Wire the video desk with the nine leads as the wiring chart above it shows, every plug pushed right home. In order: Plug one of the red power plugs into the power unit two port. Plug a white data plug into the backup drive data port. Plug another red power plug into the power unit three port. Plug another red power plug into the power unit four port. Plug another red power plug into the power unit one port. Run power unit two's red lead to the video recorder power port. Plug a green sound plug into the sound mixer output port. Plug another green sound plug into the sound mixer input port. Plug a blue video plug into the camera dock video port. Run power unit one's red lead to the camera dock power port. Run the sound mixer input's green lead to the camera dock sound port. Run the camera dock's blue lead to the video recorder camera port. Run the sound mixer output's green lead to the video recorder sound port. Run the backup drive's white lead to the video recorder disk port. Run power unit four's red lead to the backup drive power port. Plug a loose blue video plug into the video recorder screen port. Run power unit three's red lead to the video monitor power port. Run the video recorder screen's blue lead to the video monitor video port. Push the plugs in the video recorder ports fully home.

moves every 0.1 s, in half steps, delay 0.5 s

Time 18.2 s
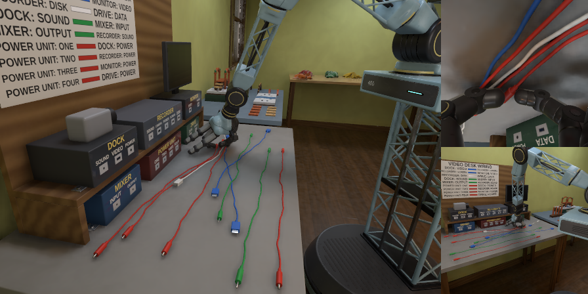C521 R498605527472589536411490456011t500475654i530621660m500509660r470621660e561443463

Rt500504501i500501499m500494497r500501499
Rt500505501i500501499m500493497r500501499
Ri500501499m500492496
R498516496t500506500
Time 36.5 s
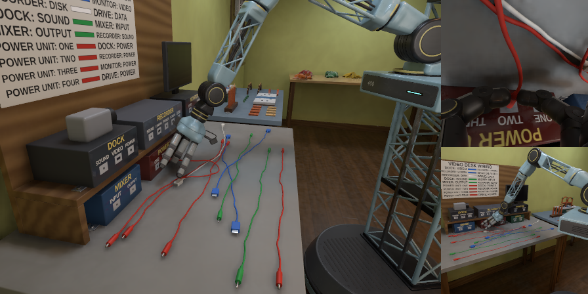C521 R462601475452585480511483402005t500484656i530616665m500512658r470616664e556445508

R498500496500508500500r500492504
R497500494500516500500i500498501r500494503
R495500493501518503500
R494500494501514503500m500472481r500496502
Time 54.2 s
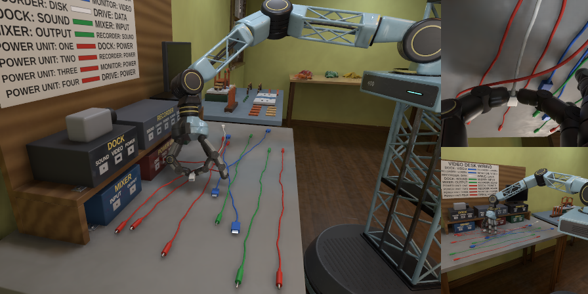C521 R484596441510592461599489502009t500481658i530597676m500513661r470594677e552479536

R598516530508536498500t500519488m500471479
R587516541506536497500t500521487m500468477
R575512550506536497500m500468476
R560510560506536497500
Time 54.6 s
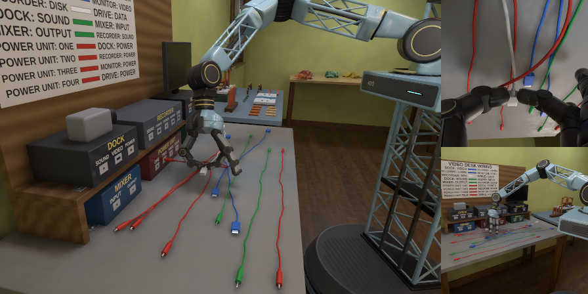C521 R499591442502594467598491481009t500481658i530597676m500513661r470594676e557457535

R544504569504534498500
R531500580504534498500
R517494588504536498500
R508492590503536499500
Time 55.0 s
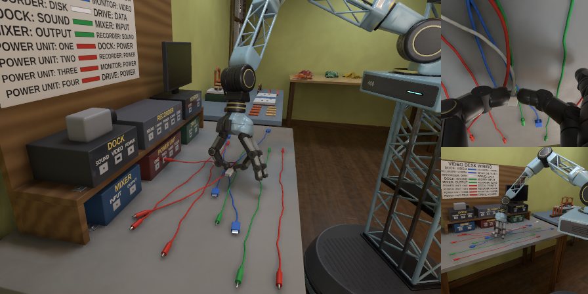C521 R515594448496596471590491458009t500481659i530597676m500514661r470595676e562441529

R500490597503538499500
R493488602503536499500
R487488603502536501500
R482488605502536501500
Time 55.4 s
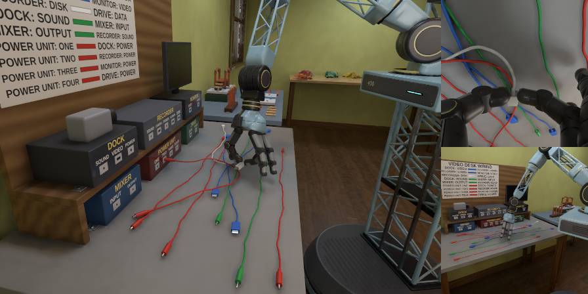C521 R524594466489597477574492433009t500482659i530597676m500514661r470595676e569426523

R477488604502536501500
R471490603501536503500
R468494601500536504500
R466498600500534504500
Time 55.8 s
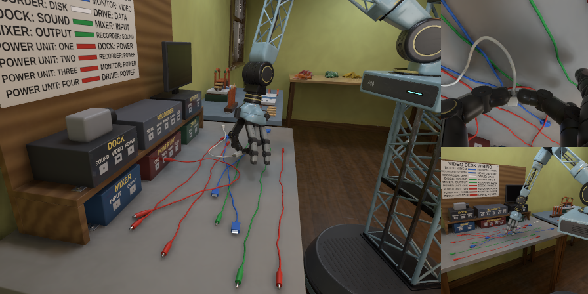C521 R523592485484597481555493417009t500482659i530597676m500514661r470595676e574421526

R461504600501534505500
R456510597502536508500
R449520586501534510500
R439528578502534513500
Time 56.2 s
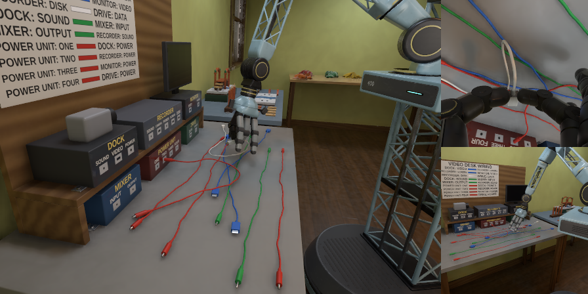C521 R517590509477596487528494404009t500482659i530597676m500514661r470595676e579418535

R427532567503534515500
R419530548503530515500
R425520531503520511500
R439512518503508506500
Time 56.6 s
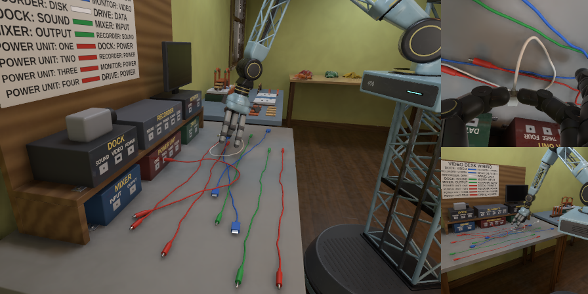C521 R509591528471595493506494400009t500482659i530597676m500514661r470595676e579420539

R465506505
Rt500519488m500469478r500499500
R499500497502500501500t500518489i500499500m500472481r500499501
Rt500514491i500497501m500476485r500496502
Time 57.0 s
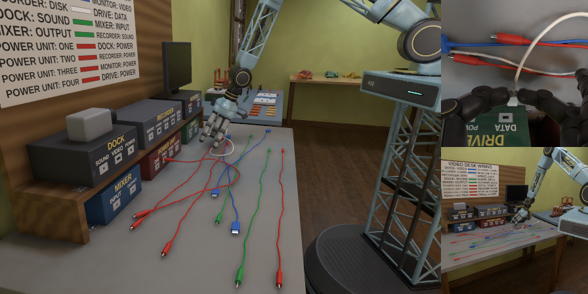C521 R492598542461592502483494402009t500482659i530597676m500514661r470595676e570430534

Rt500511494i500497501m500482489r500495502
Ri500497501r500498501
R496498502r500502499
R483498506499502502500
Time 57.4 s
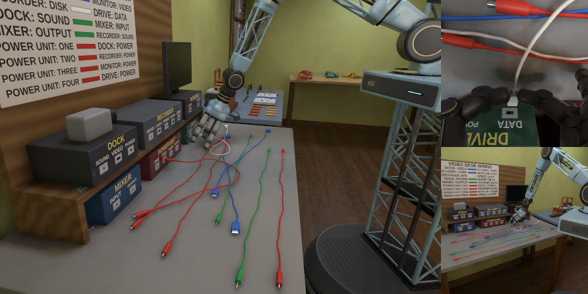C521 R488599543460592503482495402009t500482659i530597676m500514662r470594676e568432533

R472498509501504503500i500501499r500503499
R470500508
R475500504
R484500504
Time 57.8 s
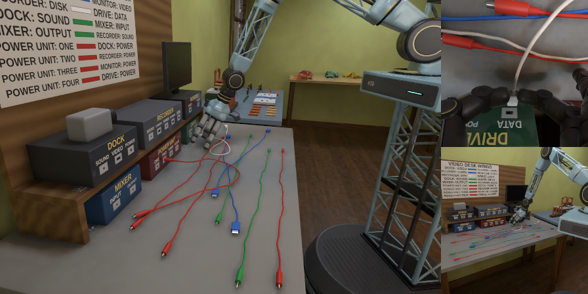C521 R488599542460592503482496402009t500481659i530593677m500513662r470591678e568432532

R486498504
R485498503
R482498503499500502500
R481500505t500513493m500479487
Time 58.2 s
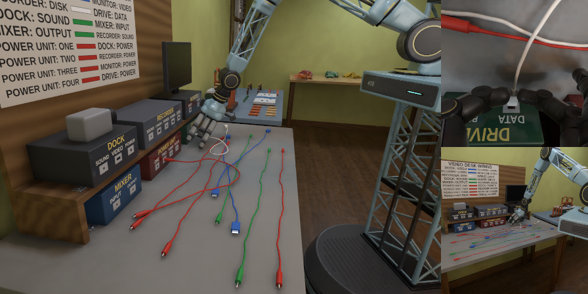C521 R482598544459591504481496402009t500481659i530594676m500513662r470594677e567434532

R484500504t500515491i500501500m500476484
Rt500517490m500473482
Rt500519488m500470479
Rt500520487m500468477
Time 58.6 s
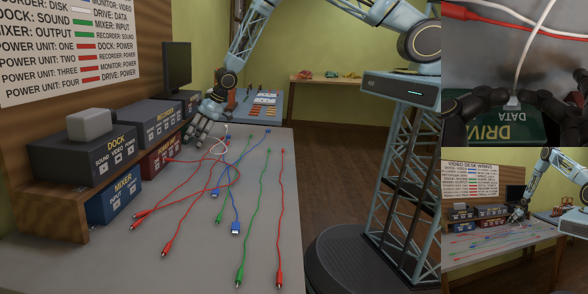C521 R480598545459591504481496402009t500481659i530594676m500514661r470594677e566436534

Rt500521487m500468476
Rt500514492m500477486
R497500501t500503498m500494497
R497498501t500499500m500500501
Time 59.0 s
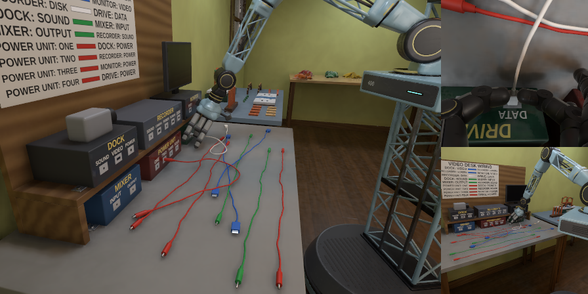C521 R478598545459591504481495402009t500481659i530595676m500514661r470594677e566436535

Rm500501500
R497500501t500499500m500501500
Rt500499500m500501500
Rt500496500m500504500
Rt500493500i500512494m500508499r500513493
Rt500493499i500519489m500508498r500519490
R502500501t500498499i500522486m500503498r500523486
Rt500501499i500516489m500500499
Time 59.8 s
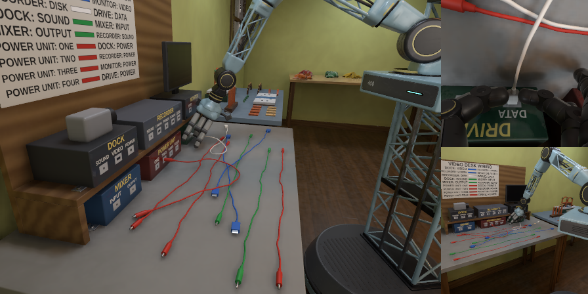C521 R478598545458591504481495402012t500480659i530595676m500515662r470594677e566436535

R502494497t500503500i500511492r500516487
R509482492i500506495m500499500r500517486
R519464483500496500500i500504497m500498500r500515487
R528448463500486500500t500502499i500501499m500497499r500512490
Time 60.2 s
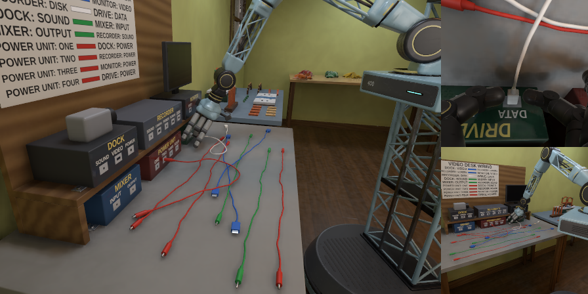C521 R478598545459591504480495402026t500474658i530612667m500523660r470609670e566436535

R530446448498478499500t500505498i500498502m500492497r500499501
R519466423498474499500t500501500i500501499m500500501r500501499
R506486400498470499500m500502501
R497502388498470499500
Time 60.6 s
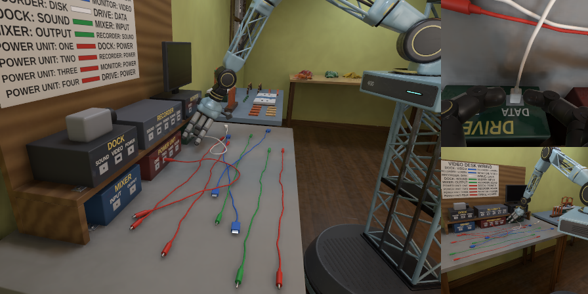C521 R480595544459591504481495402022t500476658i530623659m500521660r470622659e568433534

R495508391498470499500r500503497
R493512392498470499500
R492512389498470499500
R493510392498470499500
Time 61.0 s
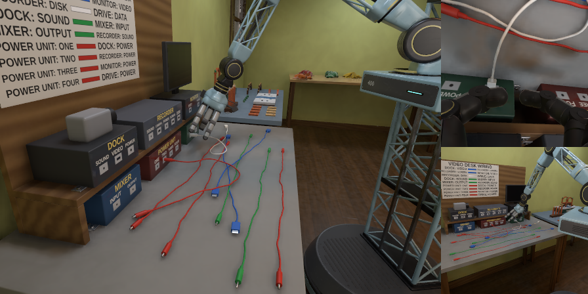C521 R484587531459591497496495400016t500479657i530623658m500518659r470623658e573426535

R493510392498470499500
R493510392498470499500
R493510390498468499500
R496508394498468499500e479536497
